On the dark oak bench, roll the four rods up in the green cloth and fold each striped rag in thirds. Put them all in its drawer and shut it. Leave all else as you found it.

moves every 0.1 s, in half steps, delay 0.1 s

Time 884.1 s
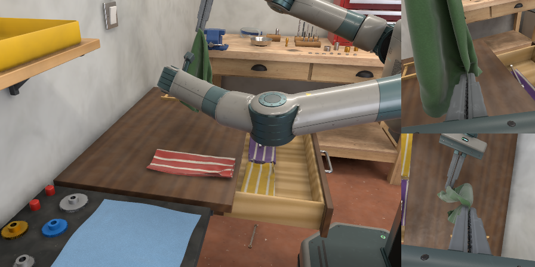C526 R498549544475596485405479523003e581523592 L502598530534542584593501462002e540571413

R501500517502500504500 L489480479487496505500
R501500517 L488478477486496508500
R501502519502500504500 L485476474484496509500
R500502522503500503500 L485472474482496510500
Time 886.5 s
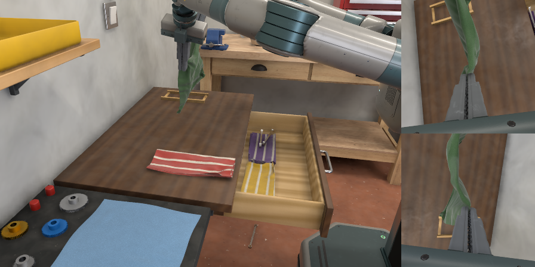C526 R493556564467594494408469522003e585527602 L484572514492590543596519478002e544524420

R492514516503502503500 L481468495479492517500
R492514516503500503500 L483470496481492517500
R493512514503500503500 L483472496481492517500
R495510513503500503500 L483472496483492516500
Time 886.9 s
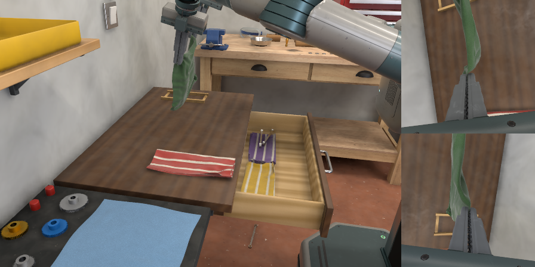C526 R491558567466594495408467522003e585529603 L480566514480593530594527480002e546515428

R494510511 L485474495485492515500
R494508511 L488476497488492512500
R495506509503502501500 L490478498489494511500
R499504507 L492484497490496508500
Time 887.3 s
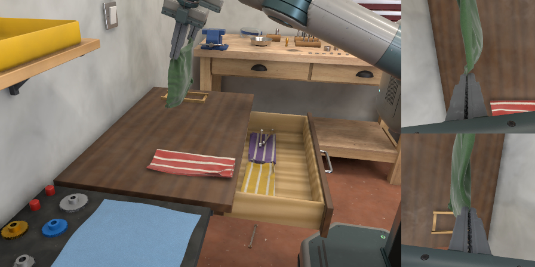C526 R489560569465594497408466522003e585530604 L478563513472594522593532481002e548512431

R499502503
hold
R502498499 L501496497
hold
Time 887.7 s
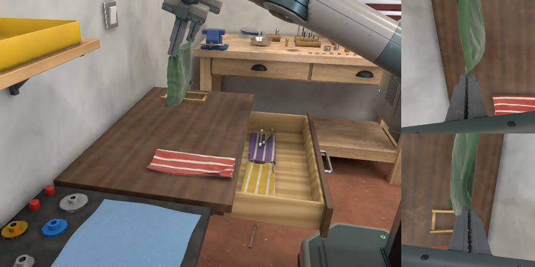C526 R489561570465593498409466522003e585530604 L476561513469593517592534481002e549510434

hold
hold
hold
hold
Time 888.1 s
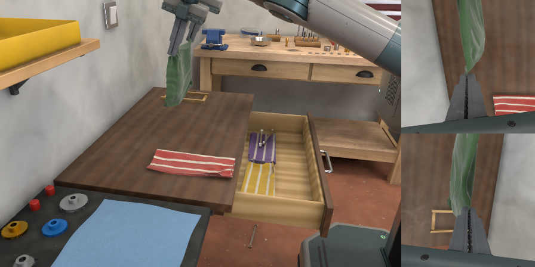C526 R489561570465593498409466522003e585530604 L476561513469593517592534481002e549510434

R502496495 L502498495
hold
hold
hold
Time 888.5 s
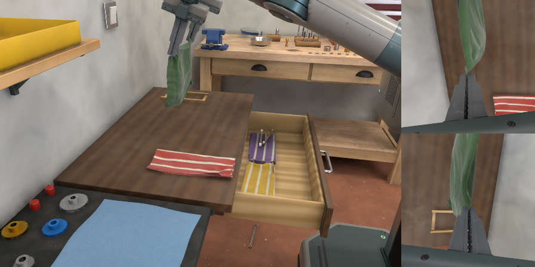C526 R489561570465593498409466522003e585530604 L476561513469593517592534481002e549510434

hold
hold
hold
hold
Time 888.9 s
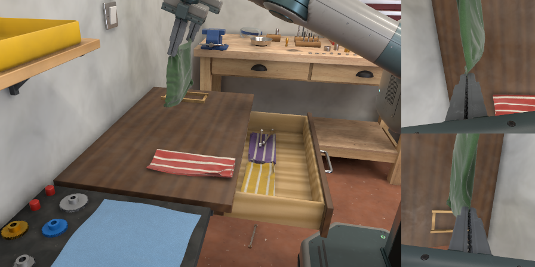C526 R489561570465593498409466522003e585530603 L476561513469593517592534481002e549510434

hold
hold
R492504501502500504500 L494504500502500504500
R480510504502500506500 L481510501502500506500
R466518508501500508500 L467518503501500508500
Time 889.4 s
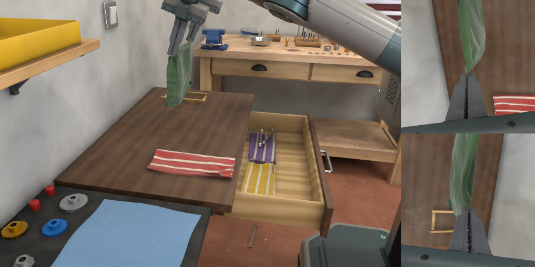C526 R488561570464593498409465522003e585531603 L476561513468593518592535481002e549511434

R456522510502500510500 L455524506502500510500
R453528511503500512500 L451530508503498512500e490528522
R453532511503500512500 L451532508503498512500e491528521
R461534510503500512500 L459532506503498512500
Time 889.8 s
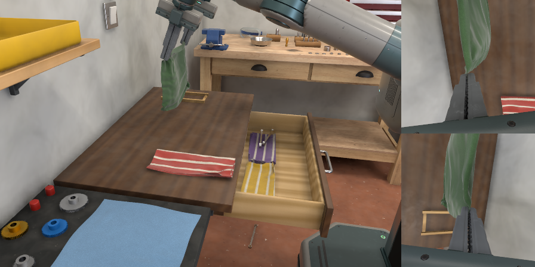C526 R481566572459591499411461522003e583534602 L468566514463591518590540482002e547514436

R471534508 L471534503
R488534503 L487536501502500506500
R504538500 L503536497
R520538496 L519540494
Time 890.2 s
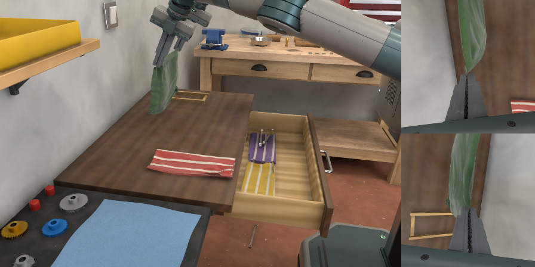C526 R476572573456590500412457521003e582537603 L463572515459589519588544483002e546518436

R529542492 L529542492
R536544492 L537544491
R539544490 L539546490e495508474
R541544489 L541546489
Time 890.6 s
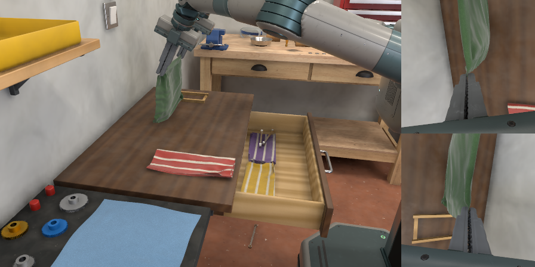C526 R479578573455589500413456521003e585541607 L467578514459589519588544483002e545519432

R543546488499500498500 L541544489498500496500
R544546490498500496500 L545546488500502494500
R546546490497500493500 L547546487499500492500
R547548489498500490500e511516515 L548548486498500490500
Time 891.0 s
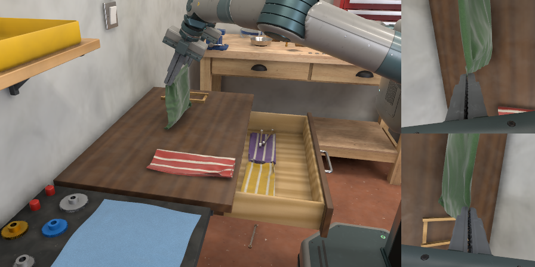C526 R487587571456590500412457521003e589547613 L474587513460590519589543483002e545520426

R551546487497500488500e507516512 L551546487498500490500
R553546486497498488500 L551546487497502488500
R553546486497498488500 L551546487497502488500
R552546489497498488500 L551548487497502488500
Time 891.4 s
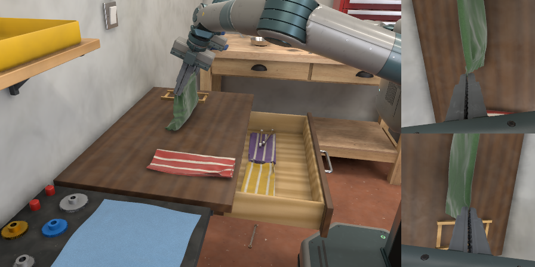C526 R495595569461592498410463522003e591549617 L482595511466592518591537482002e544522422

R551546487497500488500 L552548489497500488500
R551546487499500487500 L551546487497500488500e497514497
R551546487499500487500 L551546487497500488500
R552546489501500487500 L551546487495500487500
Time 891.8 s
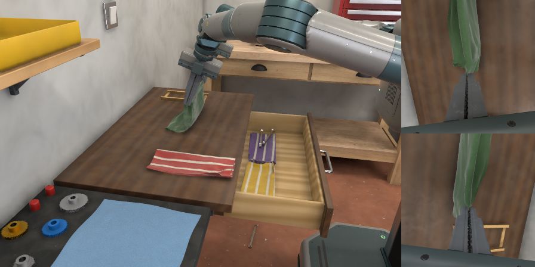C526 R502602568467594497408468522003e593552618 L489602509471594517593532481002e543524421

R552546489501500487500 L553548486493500488500
R551548487501500487500 L551548487493500488500
R551548487501500487500 L551548487493500488500
R549546488503500486500 L549546488493500488500
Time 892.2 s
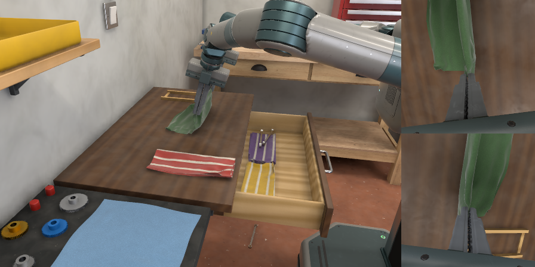C526 R511611566475597497405476522003e595557620 L498611507478597513595524480002e543527420

R549542488503500486500 L549544488493500488500
R547540489501500487500 L547538489493500488500
R546536490499500487500 L546534490494500490500e497512508
R544530490499500487500 L544530490495500489500
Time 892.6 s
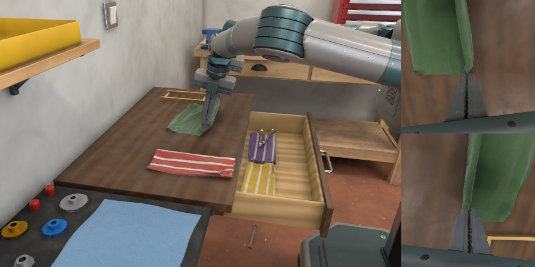C526 R519619564482598498404483522003e595560621 L506619505485598509596517479002e542529421

R542526491499500487500 L541528489497500488500
R541524489499500487500 L541526489497500488500
R539524490497500488500 L541524489497500488500
R539522490497500488500 L539522490497502488500
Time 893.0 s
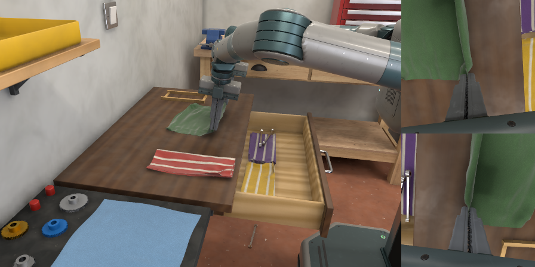C526 R525623563488599498403489522003e596561621 L512623504490599507597511479002e542531421

R537520491497498488500e503504503 L537520491497502488500
R536518492497498488500e500504500 L536518492498500490500
R531516491498500490500 L531516491498500490500
R526512494499500492500 L527514493499500492500
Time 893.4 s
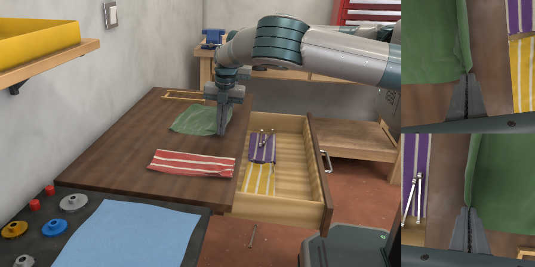C526 R531627561495600496402496521003e597563622 L519627503497600506598504478002e541534420

R521508493500500494500 L521510493500500494500
R514504496
R510502498499500498500
L504500498
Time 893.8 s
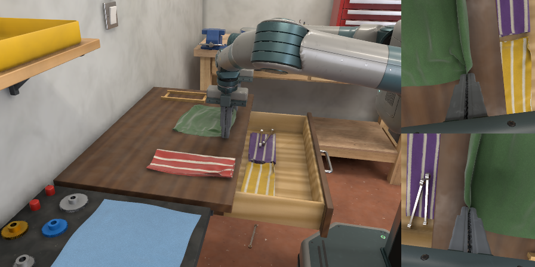C526 R534629561499600495402500521003e597563622 L521629502501600506598500478002e541535420

hold
hold
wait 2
R501502497504500498500 L502502499496500502500
R499504498506500500500 L502506499494500500500
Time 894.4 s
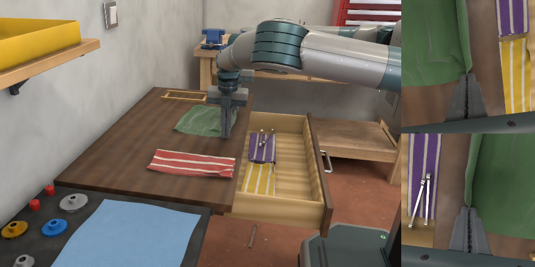C526 R535629561499600495402500521003e597563623 L522629502501600505598500478002e541535420

R499508498508500499500 L502508499492500501500e498498527
R502508499508500499510 L504510498492500501510
R504506498506500500506 L504508498494500502507
R506502498504500498512 L506506498496500502510
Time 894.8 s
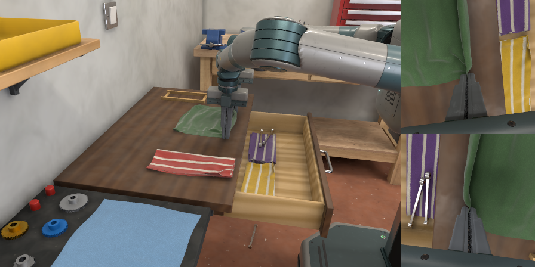C526 R535631561500600499402500521003e595563621 L522630502500600501598500479010e541534423

R508500499502500499500 L507500497
R512500497500500500519 L511500495500500500510
R514500496 L514500496
R516500496500500500507 L516502496500500500507
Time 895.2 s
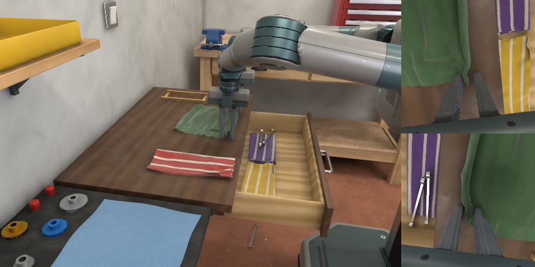C526 R536631560500600500402500521022e596563621 L523631502500600500598500479022e541534423

R516500496 L516500496
R516500496500500500508 L517500495500500500507
R516500496 L516500496
R516500496500500500507 L514500496500500500508
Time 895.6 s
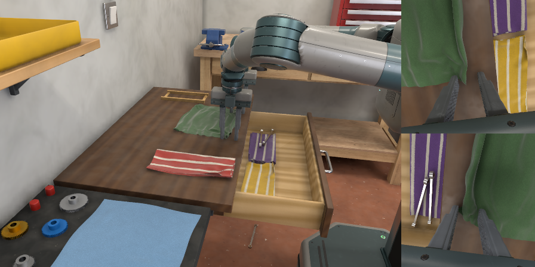C526 R538631560500600500402500521037e596563622 L525631501499600500598501479036e541533423

R513500495 L511500495
R509498496 L509500496
R506492498 L507494497
R502484499 L504484498
